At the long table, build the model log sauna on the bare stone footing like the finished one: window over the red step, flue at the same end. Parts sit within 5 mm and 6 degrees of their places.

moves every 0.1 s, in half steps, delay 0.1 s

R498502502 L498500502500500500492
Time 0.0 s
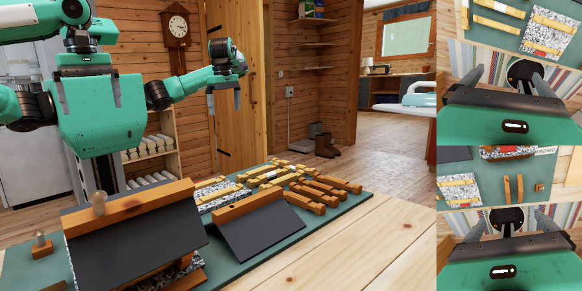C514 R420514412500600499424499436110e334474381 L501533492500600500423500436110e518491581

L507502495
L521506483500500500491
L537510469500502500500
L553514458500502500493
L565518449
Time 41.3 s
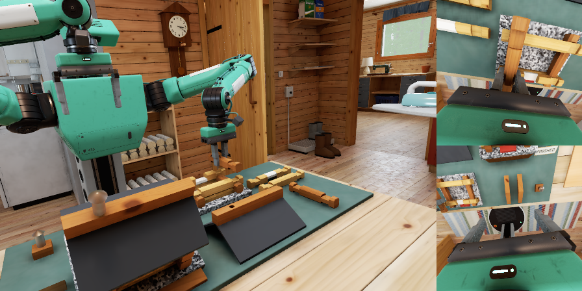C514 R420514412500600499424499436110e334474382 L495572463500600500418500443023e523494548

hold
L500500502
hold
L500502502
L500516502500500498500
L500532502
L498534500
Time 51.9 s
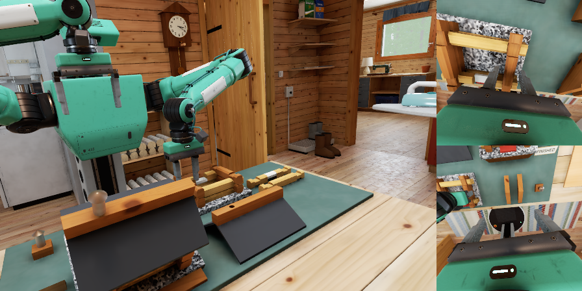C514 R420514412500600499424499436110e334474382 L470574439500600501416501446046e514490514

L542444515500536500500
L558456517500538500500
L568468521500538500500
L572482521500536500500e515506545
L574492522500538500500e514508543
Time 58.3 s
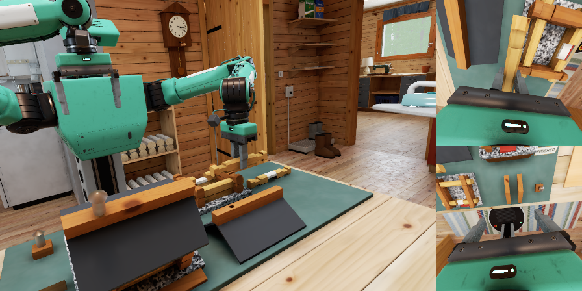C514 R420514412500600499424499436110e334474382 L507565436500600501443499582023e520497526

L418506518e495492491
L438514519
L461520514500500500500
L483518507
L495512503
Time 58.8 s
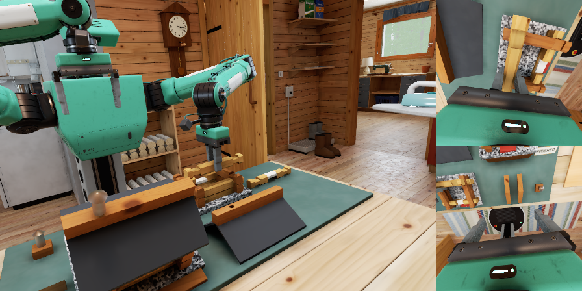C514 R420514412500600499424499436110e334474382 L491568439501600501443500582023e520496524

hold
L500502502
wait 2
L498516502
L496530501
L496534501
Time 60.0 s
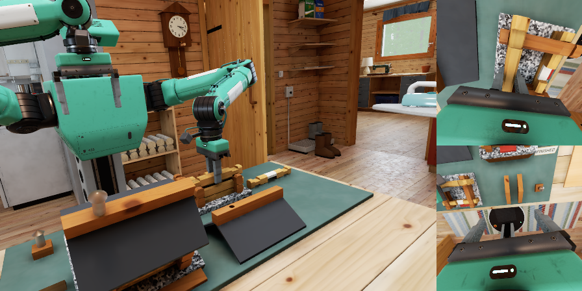C514 R420514412500600499424499436110e334474382 L490577439501600501443500582023e520501523

hold
L498502502500500500500
hold
hold
hold
L500482502e498484502
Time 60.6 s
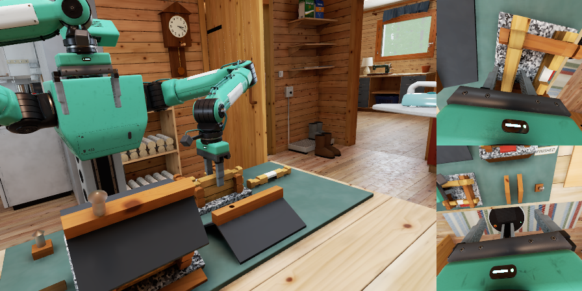C514 R420514412500600499424499436110e334474382 L490578439500600501443500582046e520501523

L502464502
L516452513
L534452526
L556468541
L572484554e515498569
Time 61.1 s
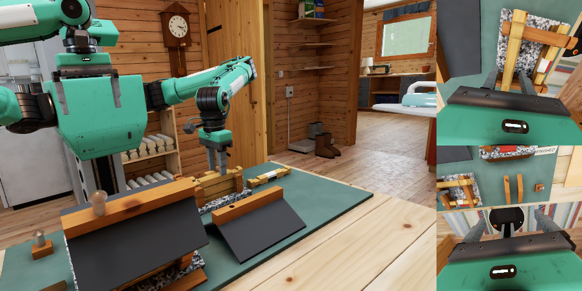C514 R420514412500600499424499436110e334474382 L494569442500600501443500582046e521497528

L580498559e515504573
L580504559e511510569
L580510559e509514568
L582512559e506514562
L578516557e505516559
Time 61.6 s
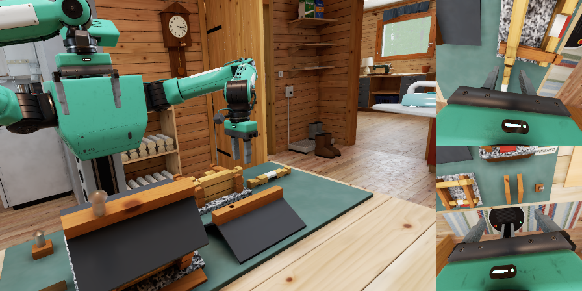C514 R420514412500600499424499436110e334474382 L515568457500600501443499582046e524499547

L576522557e503522555
L571528552e501518543
L560534546
L542536531
L522534518
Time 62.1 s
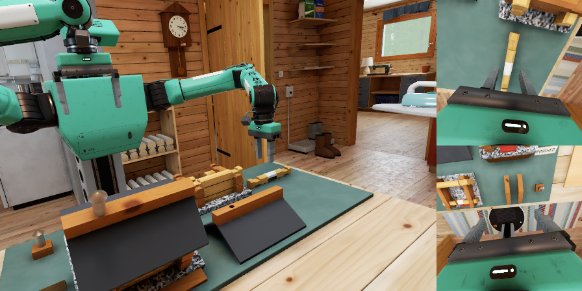C514 R420514412500600499424499436110e334474382 L534574471500600501443499582046e525504562

L509524507
L502514502
L498506500
hold
hold
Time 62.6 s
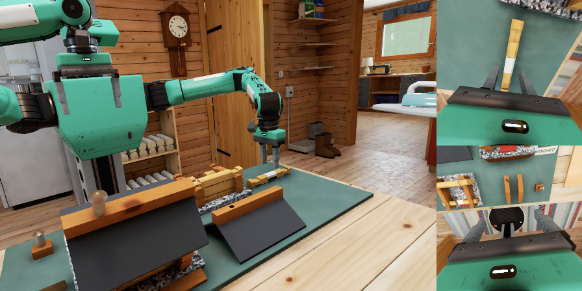C514 R420514412500600499424499436110e334474382 L537580474500600501443499582046e525506563

L496518501
L496536499
L496546499
L498548500e502510488
L498540502
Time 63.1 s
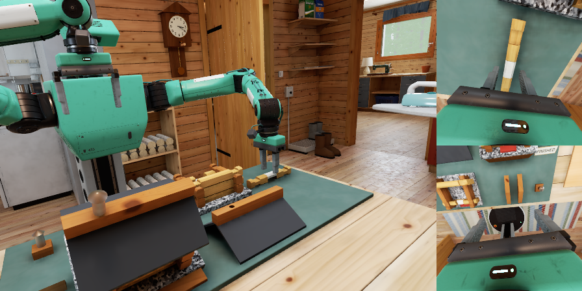C514 R420514412500600499424499436110e334474382 L537586474500600501443499582046e525509562

L498528502
L498518502
L498510500
hold
hold
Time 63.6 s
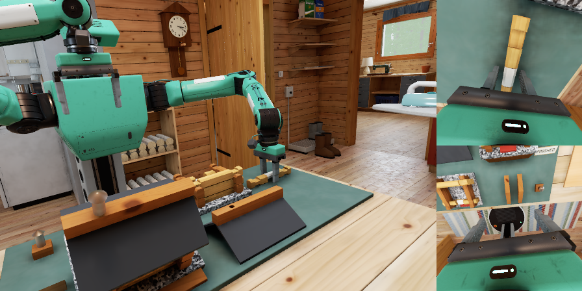C514 R420514412500600499424499436110e334474382 L537593474500600501443499582046e525511560

L498500502498500500460
L498500502498500500460
L498502502500500500460
L498502500500500500477
hold
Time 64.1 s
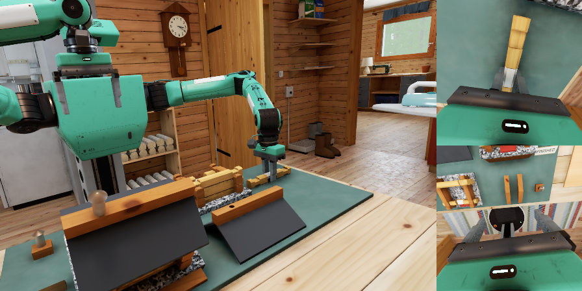C514 R420514412500600499424499436110e334474382 L537593474500600500443500582023e525511561

L498502500500500500500
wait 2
L498482502
L495460503
L487434508
L473420514e495468521
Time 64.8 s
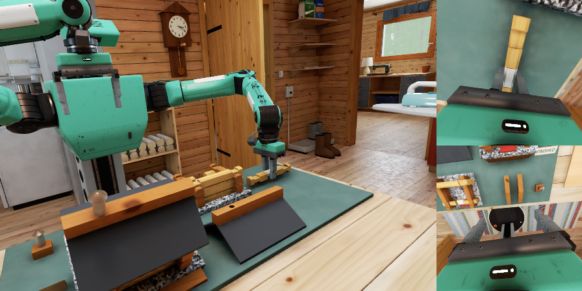C514 R420514412500600499424499436110e334474382 L537589474500600500443500582023e525510562

L452418523
L433422526
L417432525
L406444518
L399456508e497476495
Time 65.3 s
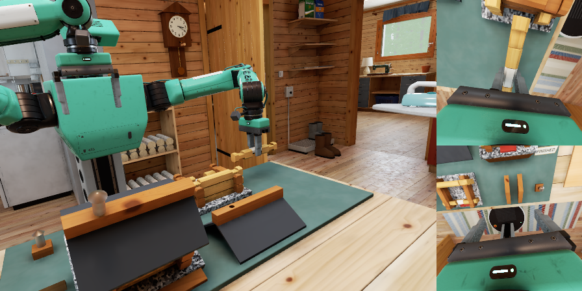C514 R420514412500600499424499436110e334474382 L523569479500600500443500582023e523503570

L395464496e498470473
L394472481e501470456
L394482469e502472436
L400494456e501476415
L405506445e497476400
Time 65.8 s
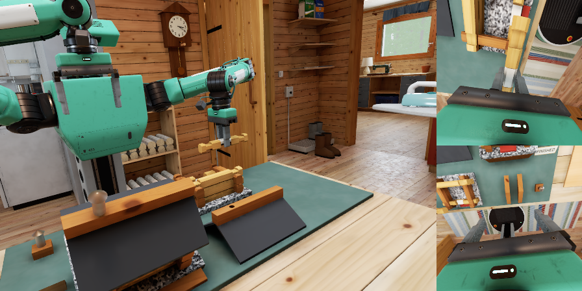C514 R420514412500600499424499436110e334474382 L496559476501600500443500582023e523496563

L421520439e494484398
L434530441e493494406
L458536459
L477536478
L491528491
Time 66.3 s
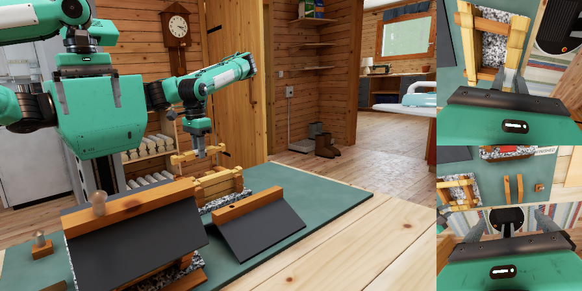C514 R420514412500600499424499436110e334474382 L477565461501600501443500582023e522493539

L498516498
hold
L500502502
hold
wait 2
L498516500
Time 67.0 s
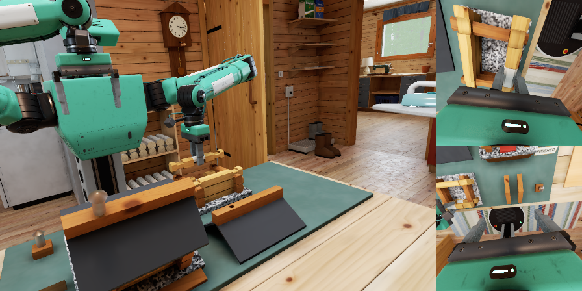C514 R420514412500600499424499436110e334474382 L476569459500600500443500582023e522495537

L498532500
L498534500
L498528502
L498522502
L498518502
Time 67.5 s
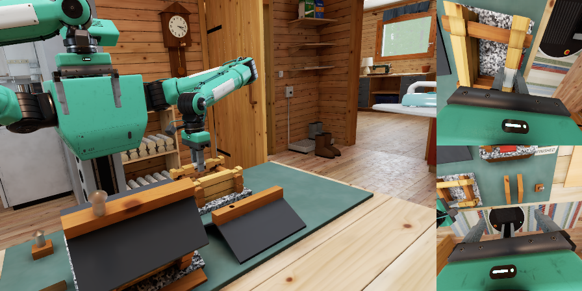C514 R420514412500600499424499436110e334474382 L476575459500600500443500582023e523498535

L500514500
L500510500500500500523
L498506502
L498502502
hold
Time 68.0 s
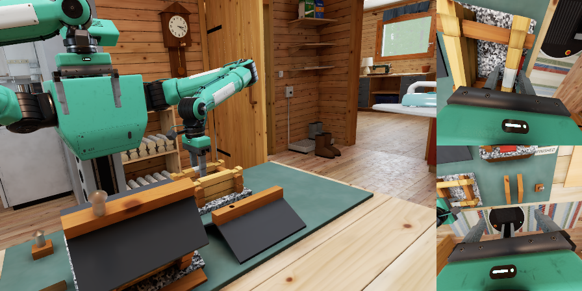C514 R420514412500600499424499436110e334474382 L476578459500600500443500582046e523500535

hold
hold
R492516497500500500487 L498482502e496486499
R485534490500502500474 L500460502e495476505
R476556484 L506436501e496468515
R471570479500504500488 L517420505e496464526
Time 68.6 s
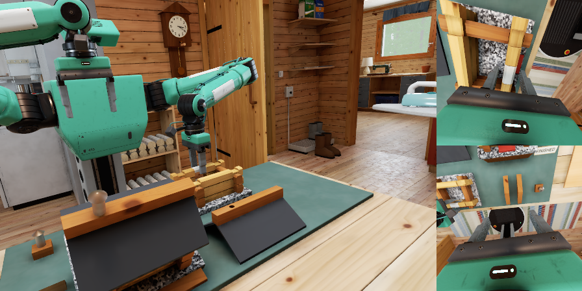C514 R419517411500600499423499436084e332476381 L476574459500600500443500582046e522497535

R471584479500504500500 L543418509e498470540
R473590480500504500487 L567426511e500478551
R475594480500504500500 L585442513
R478594482500504500488 L595454515
R480596487500504500500 L601468516
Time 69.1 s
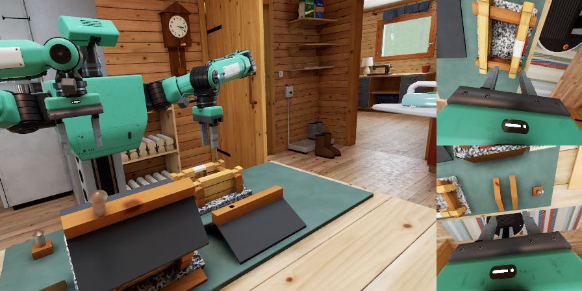C514 R412539405500600499421500439059e324488376 L490554461500600500443500582046e522491547

R483596489500504500500e487542490 L605476516
R487592492500504500500e493534493 L607484517
R492582497500504500500e499534492 L605490515
R494566499500504500500e505526495 L607494515
R496548499 L607498515
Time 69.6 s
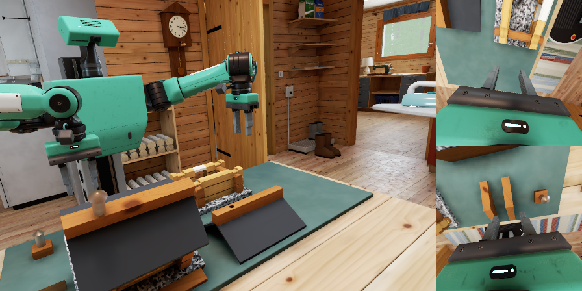C514 R409563402500600500419500442047e321499374 L518547466499600500443499582046e523494558

R498528500 L605506516e501508504
R500514502 L605510516e502508498
L597514515e504510490
L587520514e502508488
L565524510
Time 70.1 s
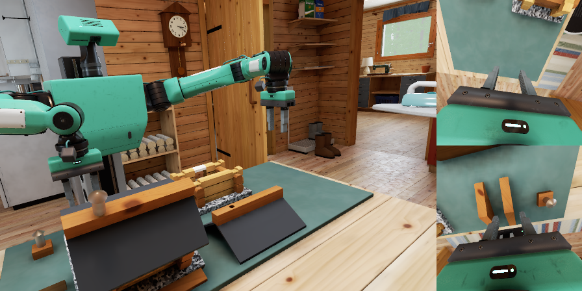C514 R409571402500600500418500443047e322502373 L546549470499600500443499582046e524497560

L544524505
L520520501
L506512501
L500506502
hold
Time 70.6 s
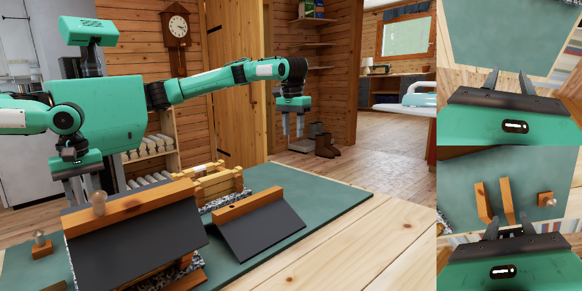C514 R409570402500600500418500442047e322502373 L557554472499600500443499582046e524499558

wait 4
R496504501
hold
R498502502
hold
hold
R500520500
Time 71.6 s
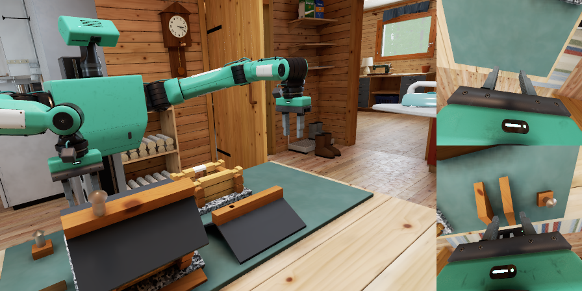C514 R408571402500600500418500442047e321502373 L557554472500600500443500582046e524499558

R500538500498500498500
R500550502
R498550502
R498542500
R500532502
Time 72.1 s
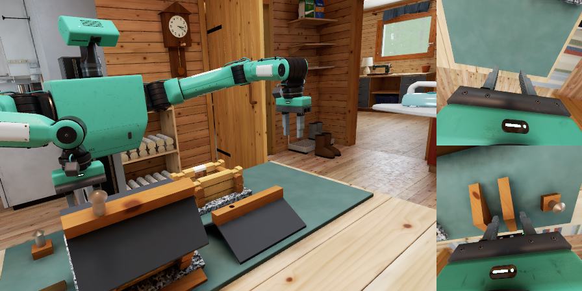C514 R409580402500600499418500443047e323507372 L557554472500600500443500582046e524499558

R500520502
R498512502
R498506500
hold
hold
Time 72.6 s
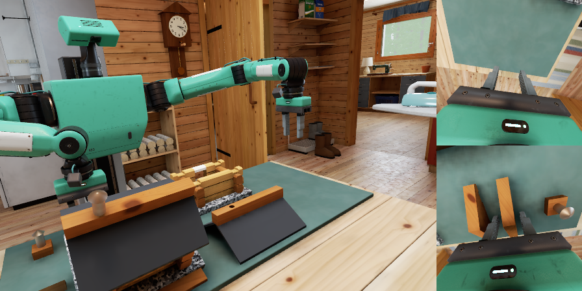C514 R409585402501600499418500443047e323509372 L557554472500600500443500582046e524499558

R498500502500500500460
R498500502500500500460
R498500500500500500460
R500502500500500500476
hold
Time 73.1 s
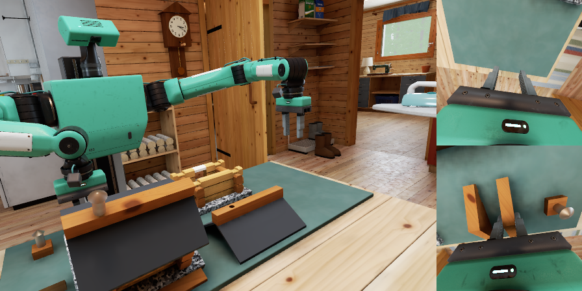C514 R409585402500600500418500443024e323509372 L557554472500600500443500582046e524499558

hold
hold
R498482502
R500460502e499472504
R507434507
R520418513
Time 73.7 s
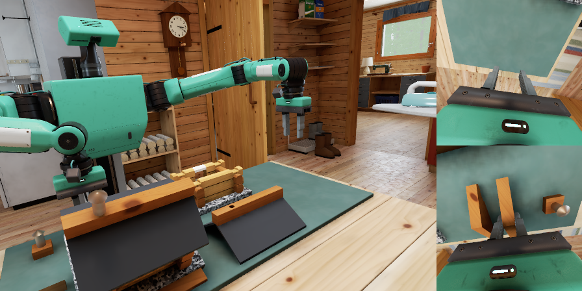C514 R409581402501600500418500443024e323507373 L557554472500600500443499582046e524499558

R539414524
R555420535
R570434543
R579448549e593462513
R585460552e600466518
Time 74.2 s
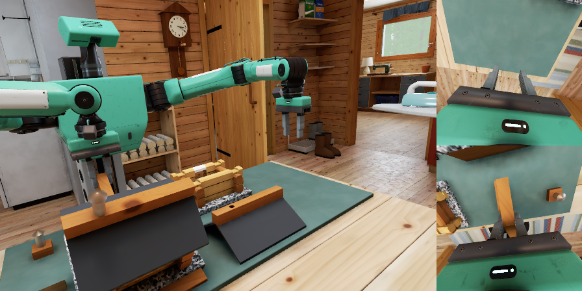C514 R421560409500600499418500442024e335496374 L557554472500600500443500582046e524499558

R589466554e603470524
R589478554
R591484555
R591492555
R590498557
